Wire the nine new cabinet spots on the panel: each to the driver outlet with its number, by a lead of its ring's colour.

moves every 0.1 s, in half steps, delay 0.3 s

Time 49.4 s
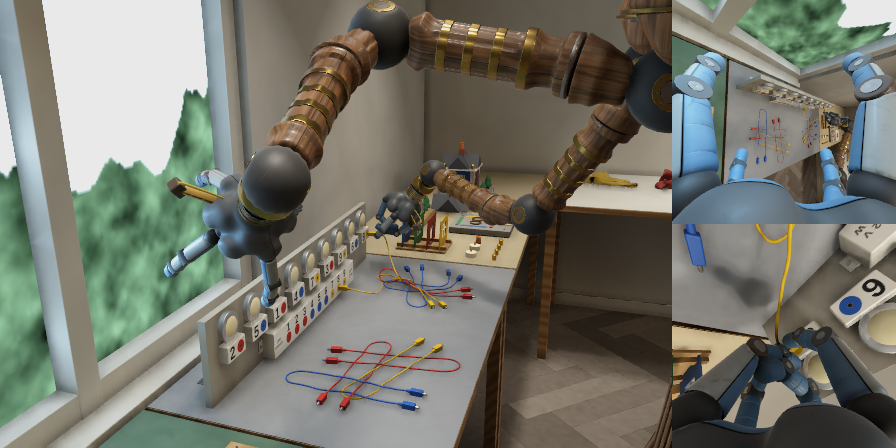C517 R530660744441577524429436529000t500518650i511500674m500476610r490500673e624615637 L458578487466551579453418533195t500610679i610500679m500390679r390500679e520501519

hold
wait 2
R494496502
R488496506
R482494507500498502500
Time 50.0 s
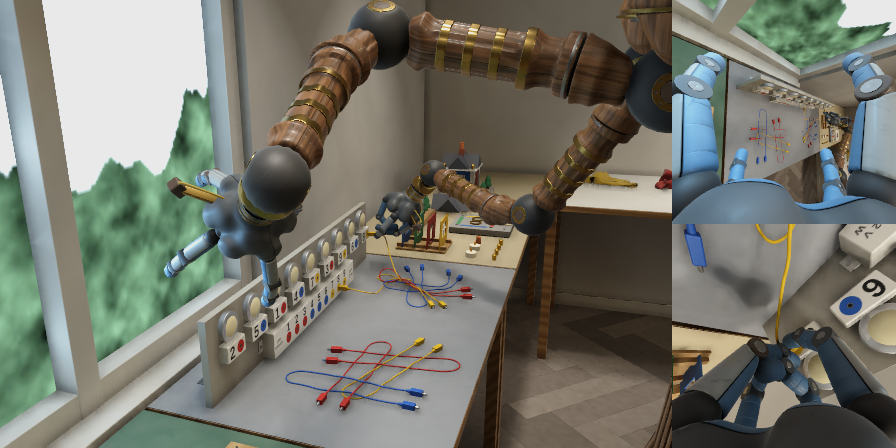C517 R530660744441577524429436529000t500518652i510501673m500476611r490500673e624615637 L458578487466551579453418533195t500610679i610500679m500390679r390500679e520501519

R478496509t500505494
R476494509t500505495r517504488
R474492509i483507489r516506489
R474494509t500504496i483508488r517507488
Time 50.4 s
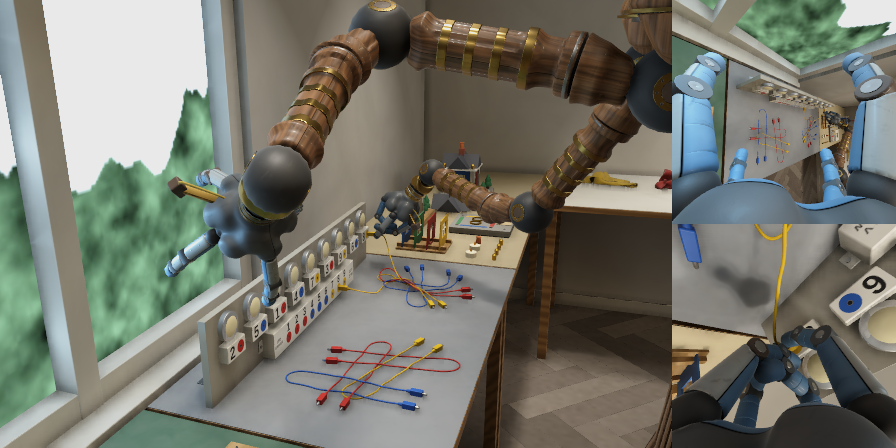C517 R529660745440577523429436529000t500518652i510497673m500476610r490497673e623613639 L458578487466551579453418533195t500610679i610500679m500390679r390500679e520501519

R472498507t500504496
R474500507t500504497
R476500507502500502500
R476500509
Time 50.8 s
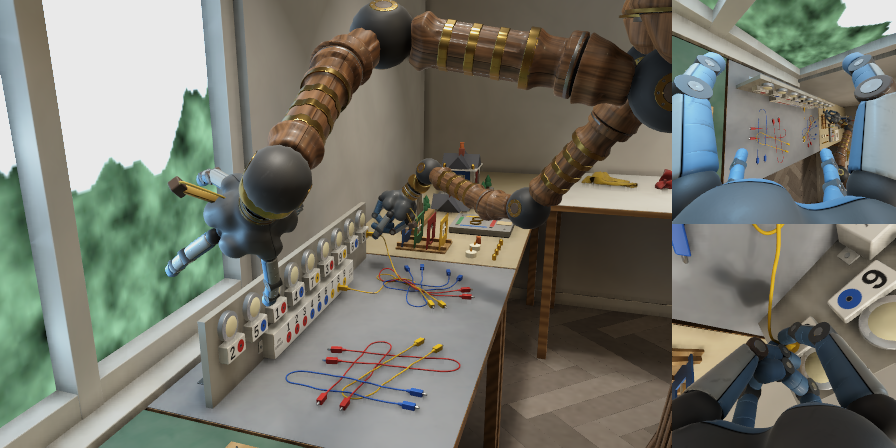C517 R527660746441577523428436529000t500518652i511490672m500476610r491491671e622611641 L459578487466551579453418533195t500610679i610500679m500390679r390500679e520501519

R476498509
R476496509
R476496505
R486500502
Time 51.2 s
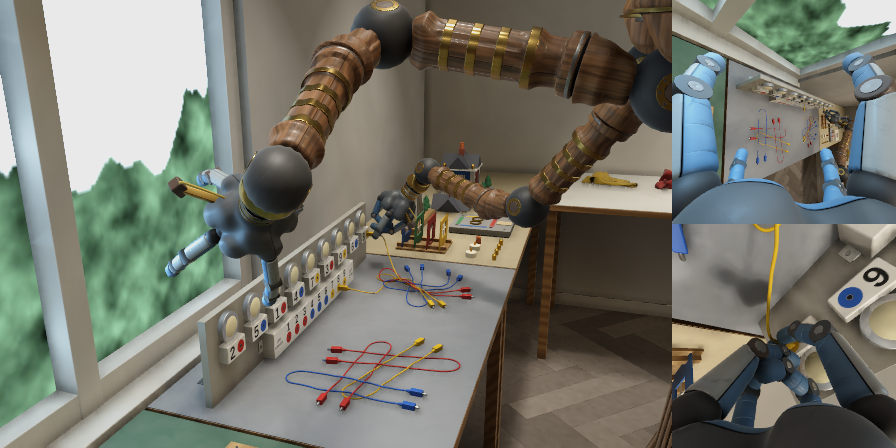C517 R526660747441577523428437529000t500517653i512488671m500477611r491489670e621611641 L459578487466551579453418533195t500610679i610500679m500390679r390500679e520502519

R496502498
R504502494
R506502492
R502498494
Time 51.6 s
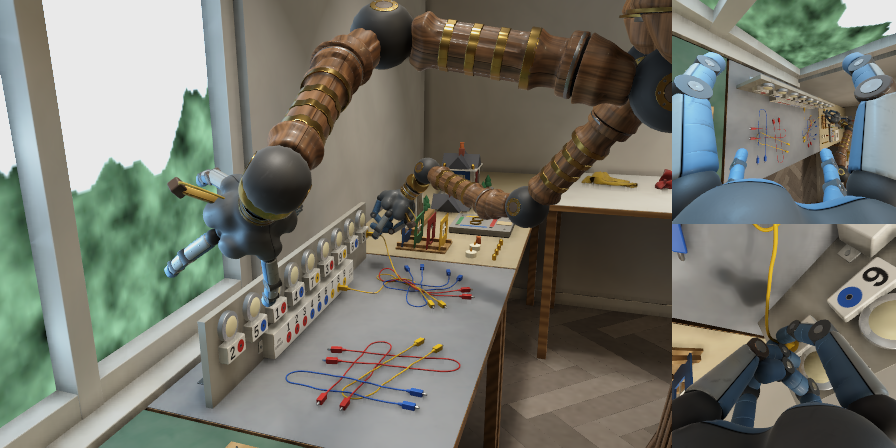C517 R526659747441578523428437529000t500518653i511487671m500477610r491488670e621611641 L458578487466551579453418533195t500610679i610500679m500390679r390500679e520502519

R498496496
hold
hold
Rt500505493i504501499r495500500
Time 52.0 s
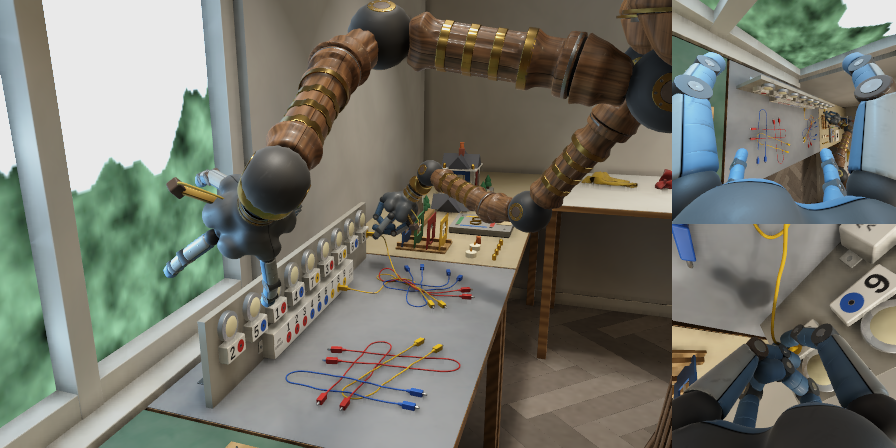C517 R528661746440577523429436529000t500518653i511496672m500476610r490497672e623613639 L458578487466551579453418533195t500610679i610500679m500390679r390500679e520501519

Ri509500501r491500501
Rt500505493i509500500r491500500
Ri509500500r491501500
Ri510501502r488501503
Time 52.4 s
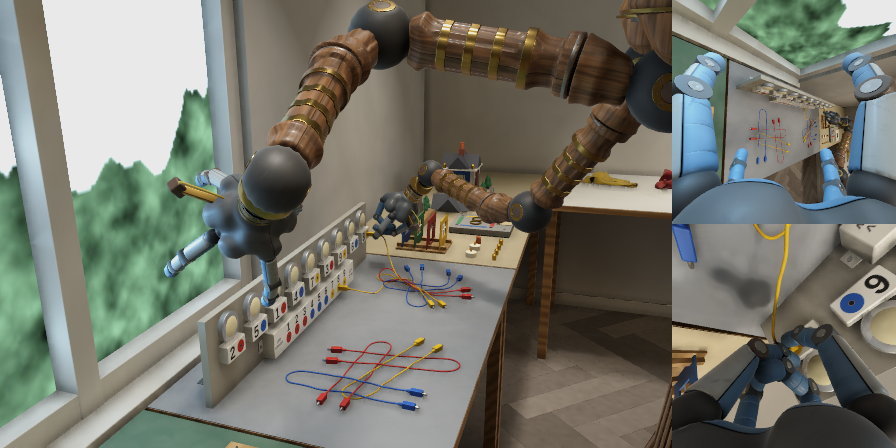C517 R528661746440577523429436529000t500517653i511497672m500477610r490497672e623613639 L458578487466551579453418533195t500610679i610500679m500390679r390500679e520501519

Rt500504496i505502505r494502505
Ri497503503r502502503
Rt500504497r505502502
Rt500504497i498501502r503501502
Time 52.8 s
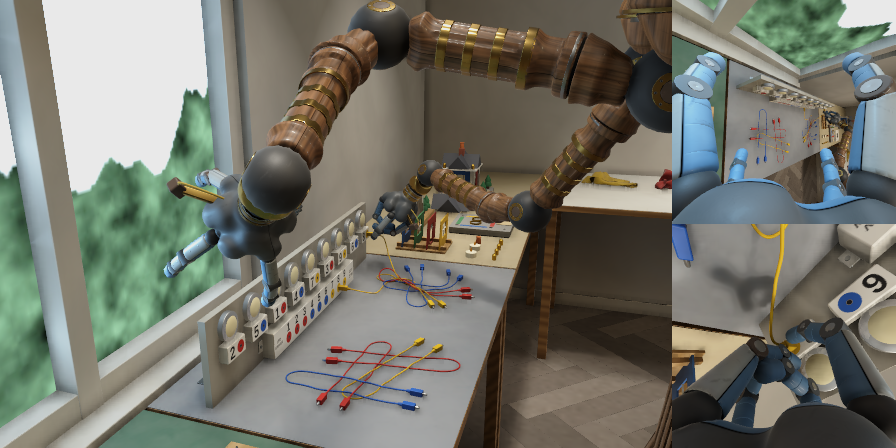C517 R528660745440577523429436528000t500519650i522497672m500476610r478498672e623613639 L458578487466551579453418533195t500610679i610500679m500390679r390500679e520501519

Rt500504497i501501503r499500503
Rt500504497r499500502
hold
Rt500505493
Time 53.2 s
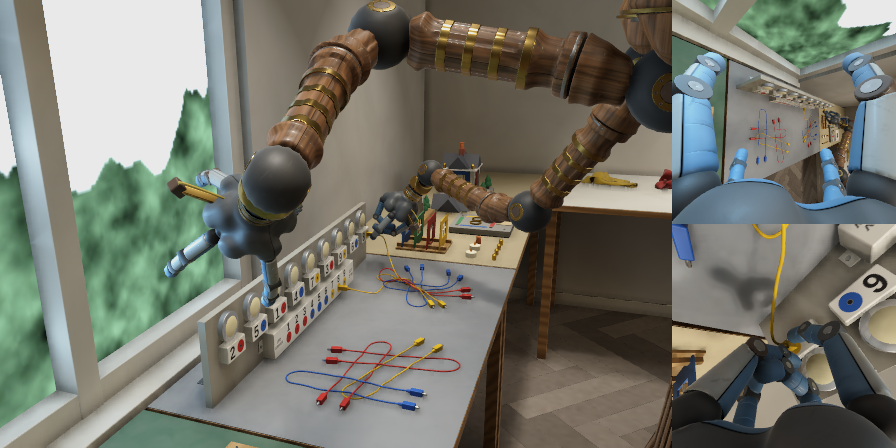C517 R528660746440577523429436528000t500518652i520499675m500476610r479500676e623613639 L458578487466551579453418533195t500610679i610500679m500390679r390500679e520501519

R506498496
R510498496t500505493
R512496496502500500500
R510496494
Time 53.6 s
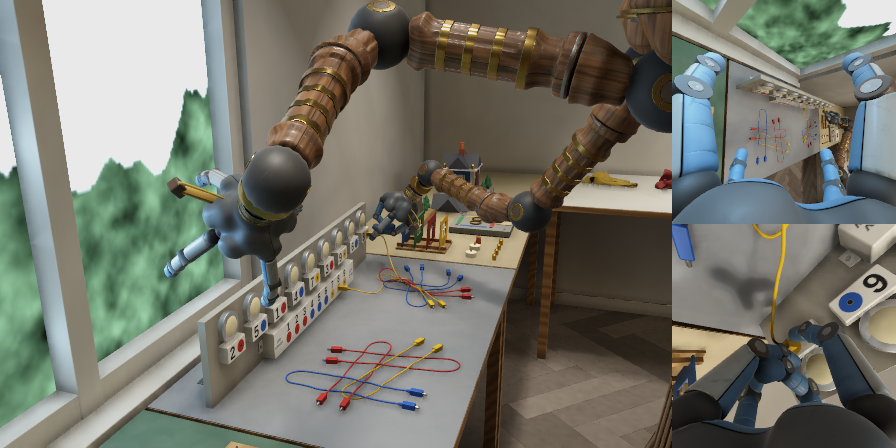C517 R528660746440577523429436528000t500518652i522500678m500476610r478500679e623613639 L458578487466551579453418533195t500610679i610500679m500390679r390500679e520501519

Rt500504496
R502498498
Rt500504497
Rt500504497
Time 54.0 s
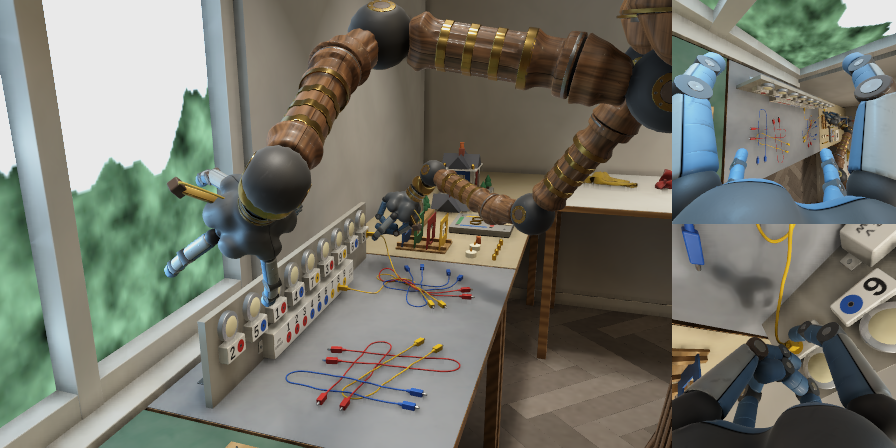C517 R530660745440576524429436528000t500518650i522500678m500476610r478500679e624615638 L458578487466551579453418533195t500610679i610500679m500390679r390500679e520501519

Rt500504497i491500499r509500499
Rt500504497i483500491r518500490
Ri482500490r519500489
Rt500505493i482500488r518500488
Ri483500488r517500489
Rr517501488
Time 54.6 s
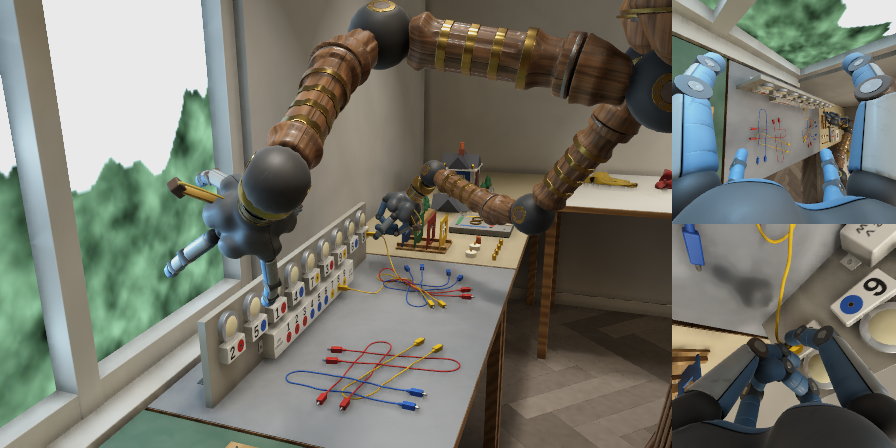C517 R530660745440576524429436528000t500517653i512500674m500476610r489500674e625615638 L458578487466551579453418533195t500610679i610500679m500390679r390500679e520501519

Ri483500488
hold
hold
Rt500504496
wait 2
R496494500
R490494504
R480494507500500500500
R474494509
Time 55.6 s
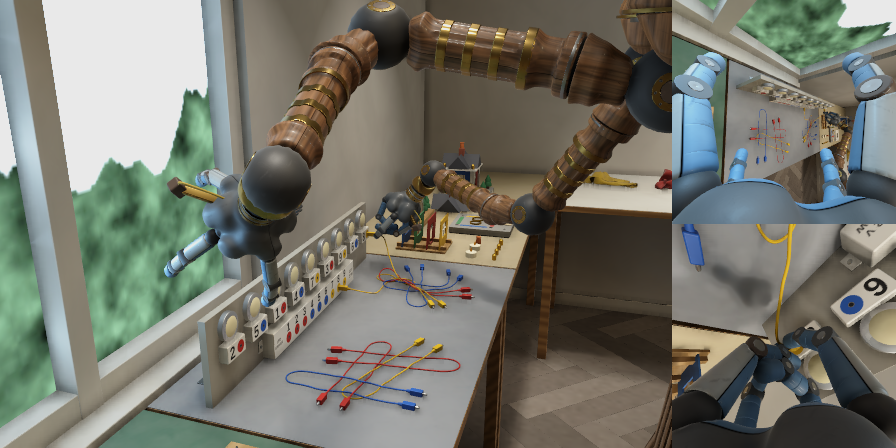C517 R530660745440576524429436528000t500518651i511500673m500476610r491500673e624615638 L458578487466551579453418533195t500610679i610500679m500390679r390500679e520501519

R470492511500500500500t500505494i482505488r516506489
R466492513r516507489
R466496511t500505495
R464500511
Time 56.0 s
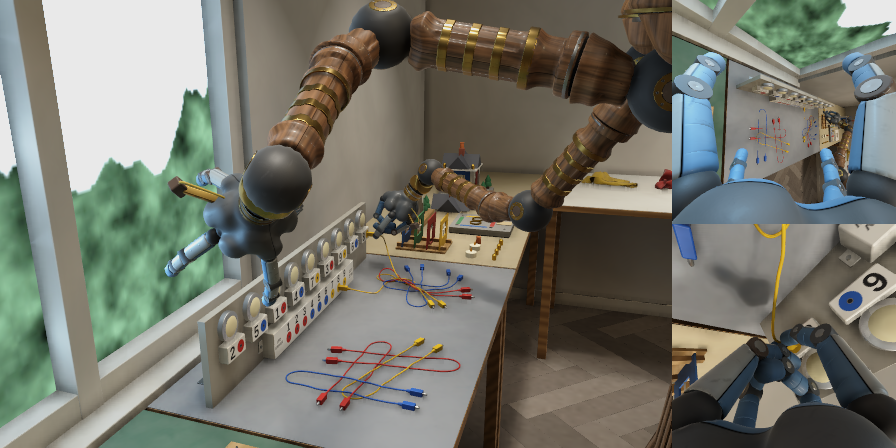C517 R528660746441577523429436529000t500518650i511494673m500476610r491494672e623613639 L458578487466551579453418533195t500610679i610500679m500390679r390500679e520501519

R466504511t500504496
R470506513t500504496
R472504513
R472502513
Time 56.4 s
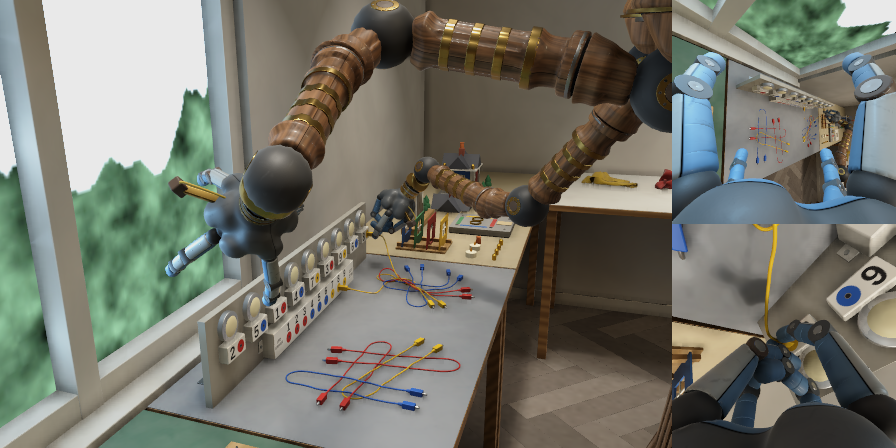C517 R526659747441578523428437529000t500518650i512487672m500476610r491488671e621610642 L459578487467551579453418533195t500610679i610500679m500390679r390500679e520501519

R470500511
R472500507
R482504503
R494506498
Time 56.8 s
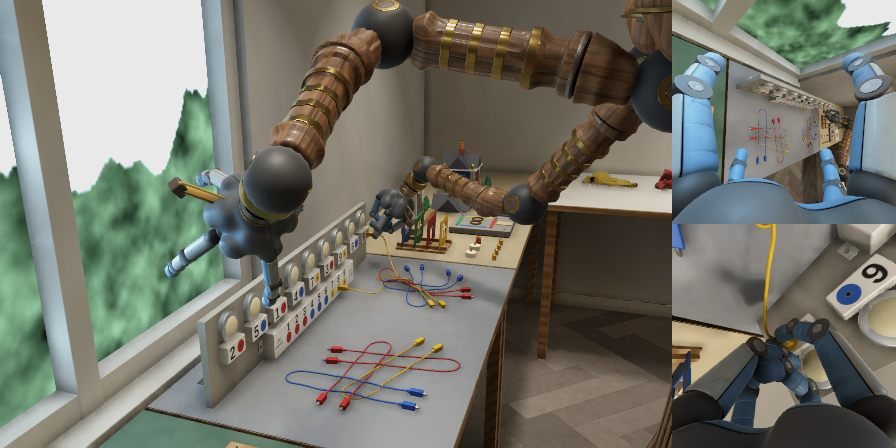C517 R526659747442578523428438529000t500518651i512483671m500476610r492485670e620609642 L458578487466551579453418533195t500610679i610500679m500390679r390500679e520502519

R504508494
R508506492
R504502492
hold
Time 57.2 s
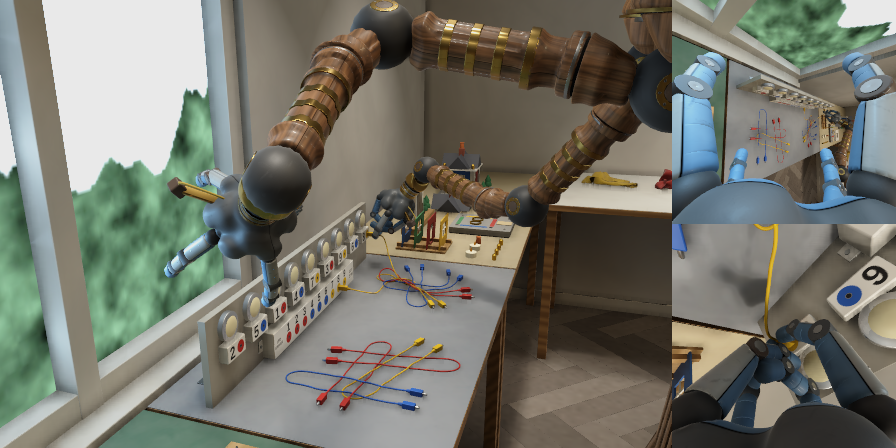C517 R526659747442578523428437529000t500518650i512488672m500476610r491489671e621611641 L458578487466551579453418533195t500610679i610500679m500390679r390500679e520502519

hold
hold
hold
Rt500504497i509500500r491500500
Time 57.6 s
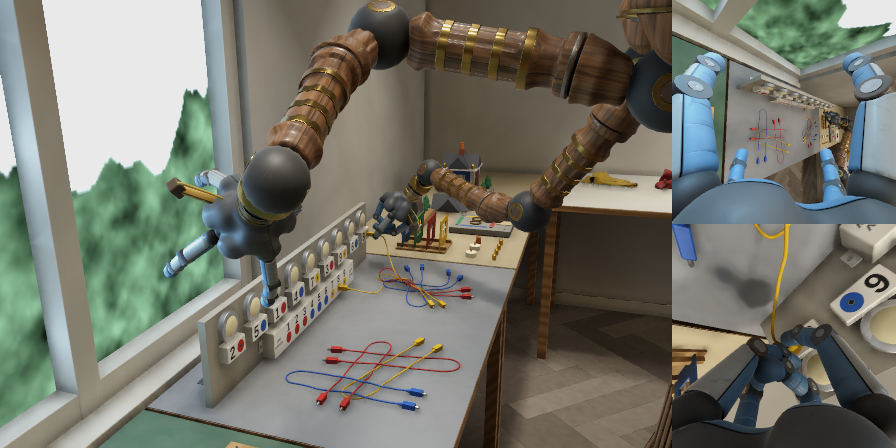C517 R528660746441577523428436529000t500518650i511496673m500476610r491497672e623613639 L458578487466551579453418533195t500610679i610500679m500390679r390500679e520501519

Ri509499500r491499500
Rt500504498i509499500r491499500
Rt500504498i509499500r491500500
Rt500504496i508502503r490501504
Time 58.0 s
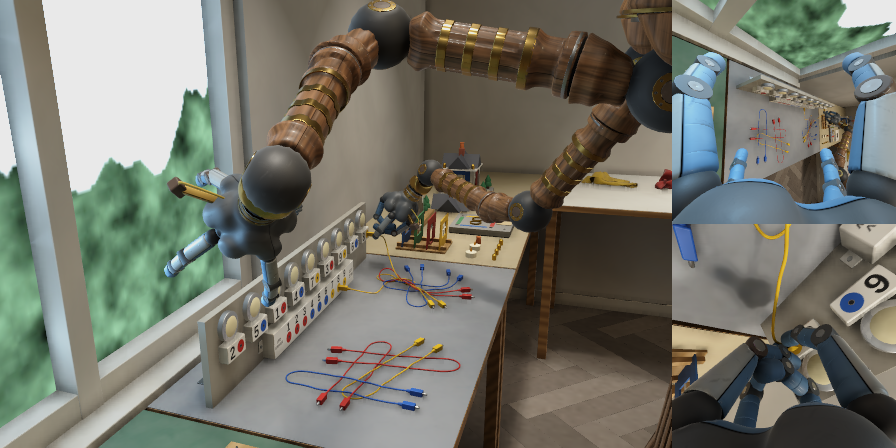C517 R528660746441577523428436529000t500518651i511496673m500476610r491498672e623613639 L458578487466551579453418533195t500610679i610500679m500390679r390500679e520501519

Rt500505493i503503504r496502505
Rt500506492i497504502r502502502
Ri496503502r504502502
Ri498502503r501501503
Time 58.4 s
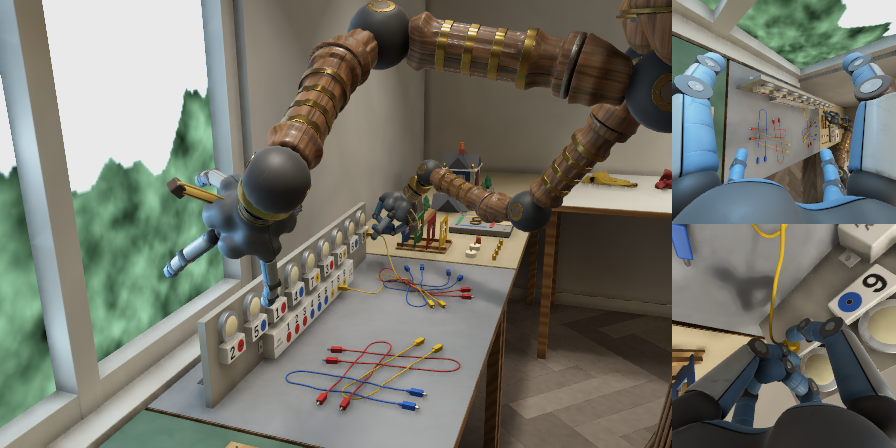C517 R527660745440577523429436528000t500517654i523496673m500477610r478497672e623613639 L458578487466551579453418533195t500610679i610500679m500390679r390500679e520501519

hold
Rt500504496r499501502
hold
R504496498t500504497
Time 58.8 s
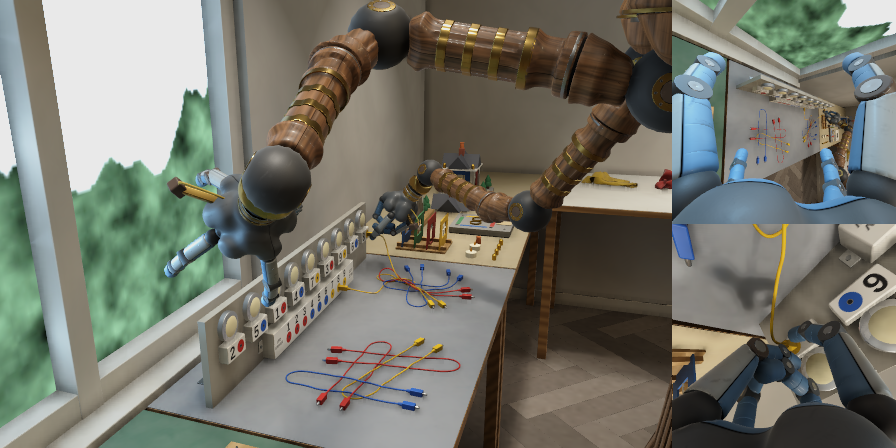C517 R528660746440577523429436528000t500519651i522500676m500476610r479499676e623613639 L458578487466551579453418533195t500610679i610500679m500390679r390500679e520501519

R514480494
R528462487500502500500t500504497
R551458476500512500500t500504497
R565466466500522500500
R559494464500538500500t500505493
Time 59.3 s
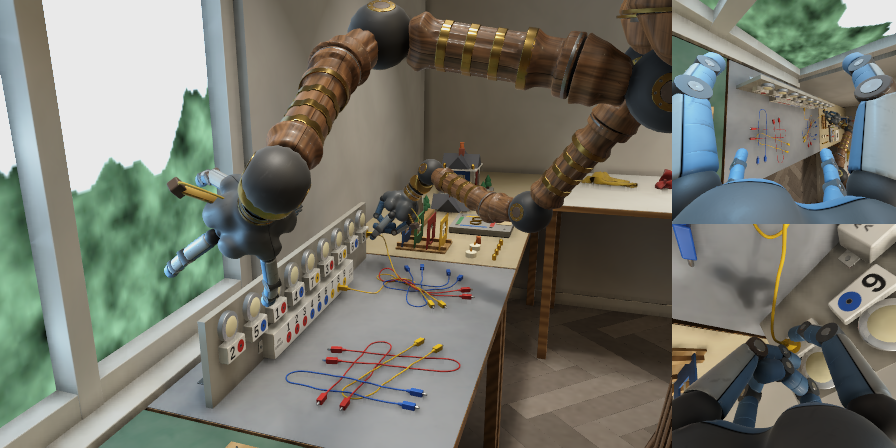C517 R528660745440577523429436528000t500518652i522500679m500476610r477500679e624614639 L458578487466551579453418533195t500610679i610500679m500390679r390500679e520501519

R545520465500552500500
R537532467500558500500t500505493
R537534469500558500500
R537534471502558500500
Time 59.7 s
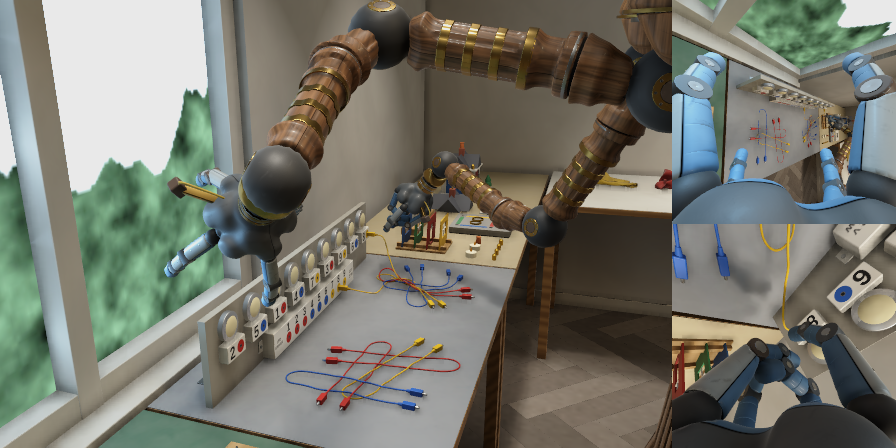C517 R541653740446577534435436540000t500518653i522500679m500477610r477500679e631622628 L458578487466551579453418533195t500610679i610500679m500390679r390500679e520501519

R537534471502558500500t500504496
R537534471500558500500
R535538473500556500500t500504497
R521564481500542498500t500504497
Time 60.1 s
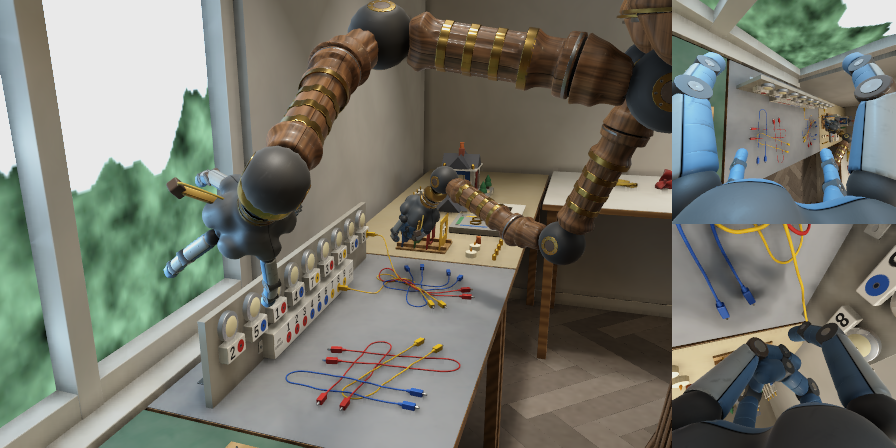C517 R550660734465577554459436565000t500519650i522500679m500476610r477500679e637628615 L458578487466551579453418533195t500610679i610500679m500390679r390500679e520501519

R504584486500526498500t500504497
R480556491500512500500t500504497
R462516493500504500500
R472502495t500505493
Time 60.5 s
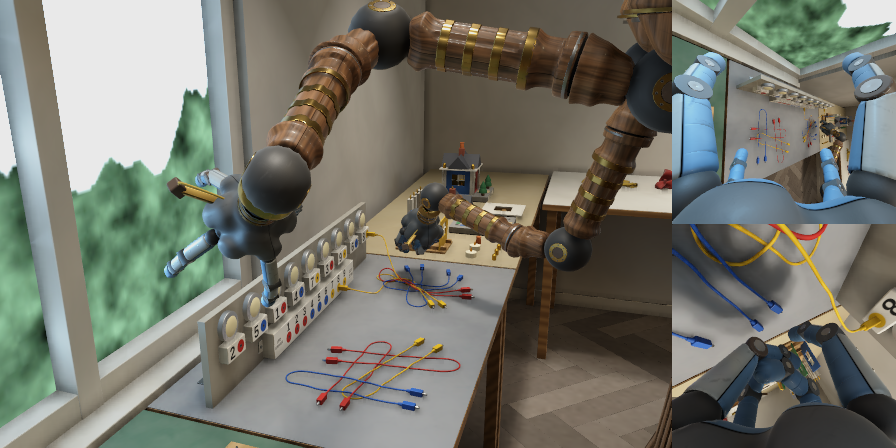C517 R558671729488577563486436575000t500518652i522500679m500476610r477500679e638629609 L458578487466551579453418533195t500610679i610500679m500390679r390500679e520501519

R492504496
hold
R502500500
hold
